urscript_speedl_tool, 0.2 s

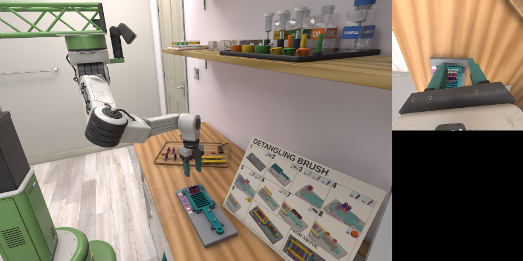R -35 535 827, 0 100 0, 81 0 59, 50. Base. Camera 620, -1 38 92, 100 4 0

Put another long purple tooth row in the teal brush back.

speedl(in_tool([0.209, 0.114, -0.002, 0.00, -0.01, -0.65]), a=5)
rq_move(118)
set_base([0.000, 0.000, 0.00])
